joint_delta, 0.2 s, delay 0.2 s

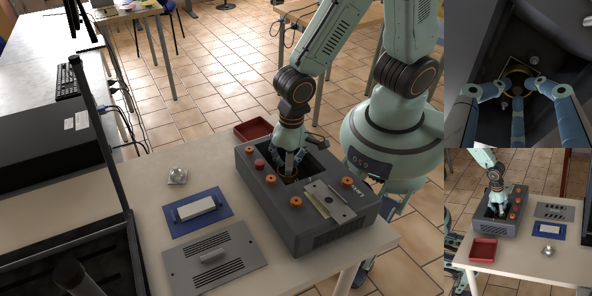R joints 17 7 128 6 34 -2, 326 -104 69, 0 0 -100, 94 -34 0, 24, tips 0 -20 147, 17 10 147, -18 10 146. Torso joints 138. Base. Camera 825 254 664, -46 -60 -65, -74 67 -9

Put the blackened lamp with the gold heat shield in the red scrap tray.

R500500500500500500489t500506500i496497500m504498500
